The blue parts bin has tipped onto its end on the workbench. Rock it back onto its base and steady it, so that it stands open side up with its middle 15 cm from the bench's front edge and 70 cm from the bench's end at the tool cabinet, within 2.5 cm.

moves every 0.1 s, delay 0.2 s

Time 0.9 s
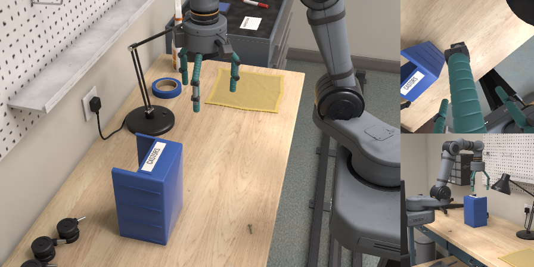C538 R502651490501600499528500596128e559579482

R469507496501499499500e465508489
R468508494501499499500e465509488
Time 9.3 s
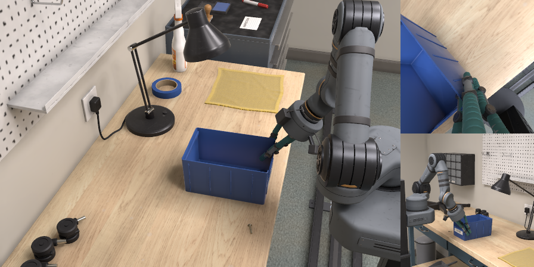C538 R547714507449584518533500594013e581597473

hold
R503503500
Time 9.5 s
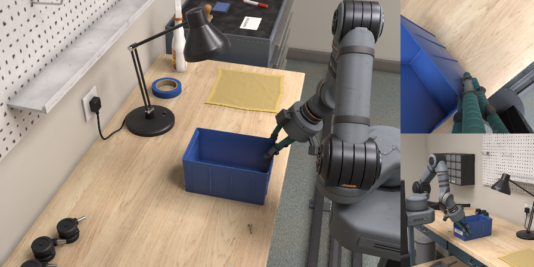C538 R547714507449584518533500594013e581597473

R502504500
hold
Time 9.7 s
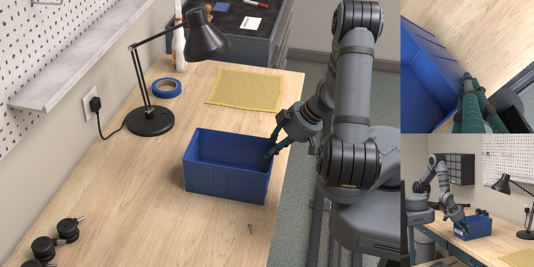C538 R547715507450584518533500594013e581597473

R502503501499501497522
hold
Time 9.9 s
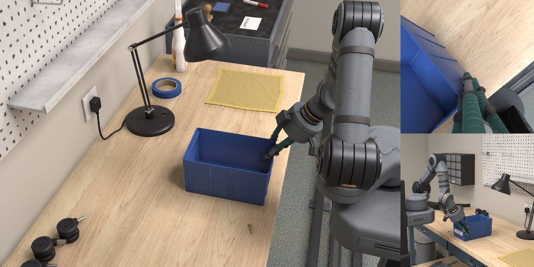C538 R547715507449584518533500594013e581598474

hold
hold
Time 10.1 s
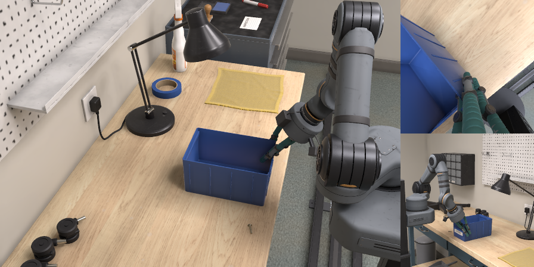C538 R547715507449584518533500594015e581598474

hold
hold
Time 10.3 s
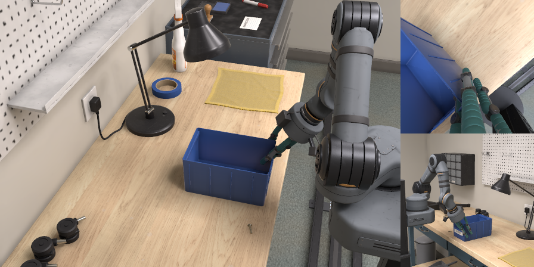C538 R548716507451585518534500594030e581598474

R499499500500500499519
R499495500
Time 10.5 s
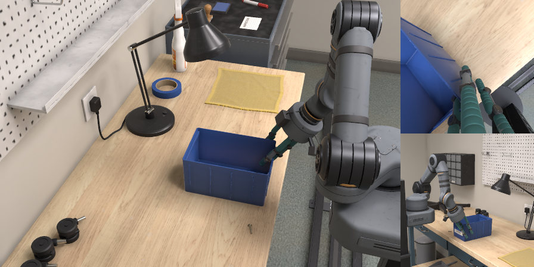C538 R548716507451586518534500594036e581598474

R500489499500500500532
R500480499
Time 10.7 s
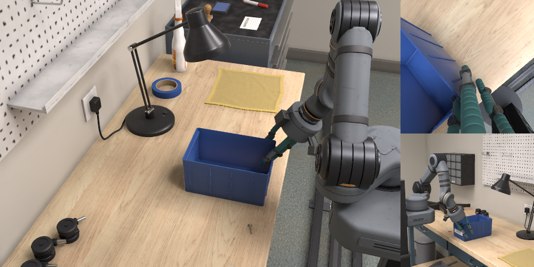C538 R548715507452586518534500594040e580597474

R499470501500500500538
R499461501
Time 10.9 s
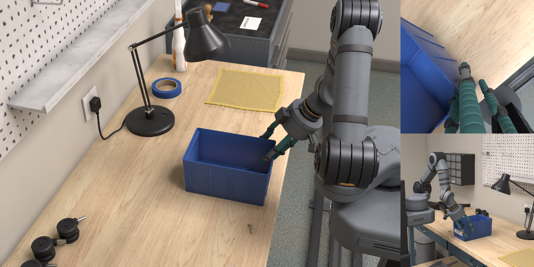C538 R548712507452586518534500594056e580595472

R499456501500499500539
R500455501498499496500
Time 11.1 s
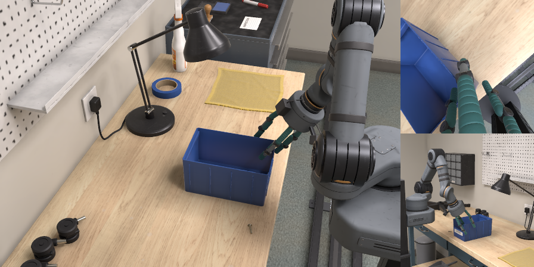C538 R548704507452586518535499594074e578591468

R500456500496500492536
R500461500496500491500
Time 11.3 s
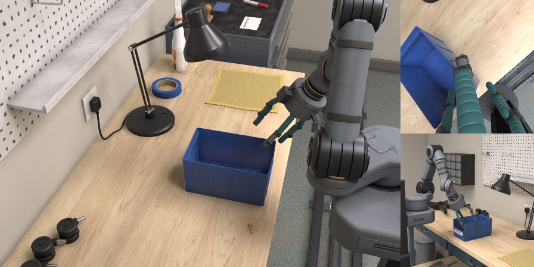C538 R548695507453587518534499594092e576585462

R501468500496500491523
R502477501498500494500
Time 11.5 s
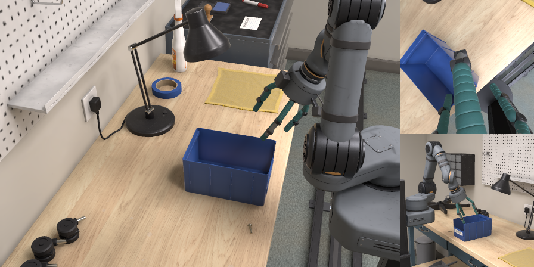C538 R548685507460590515534499594110e572580454

R501486501499500498500
R500493500
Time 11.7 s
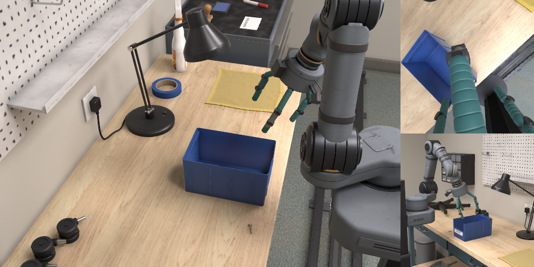C538 R548679507466593513535499594127e569577449

hold
hold
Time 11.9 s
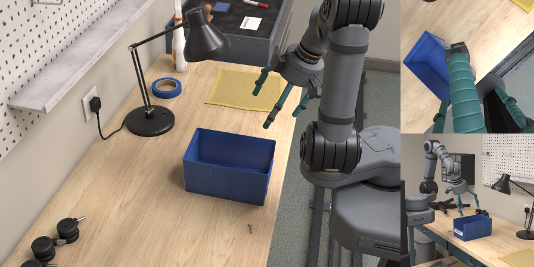C538 R548676507467593513535499594128e568577447

hold
hold
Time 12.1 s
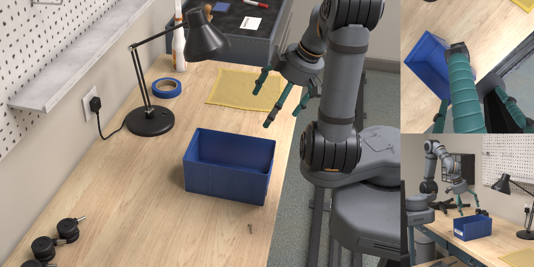C538 R548676507467593513535500594128e568577447

hold
hold
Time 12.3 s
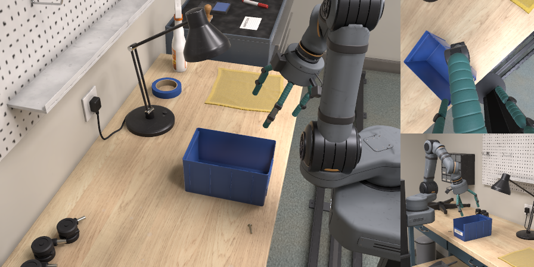C538 R548676507466593512534500594128e568577447

hold
hold
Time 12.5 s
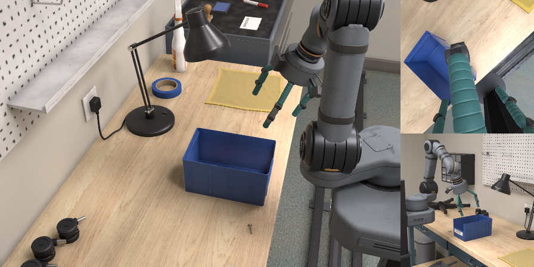C538 R548676507466593512534500594128e568577447

hold
hold
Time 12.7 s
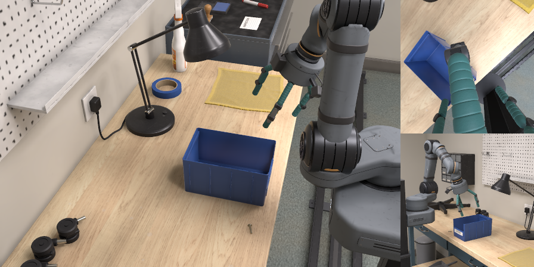C538 R548676507466593512534500594128e568577447

done
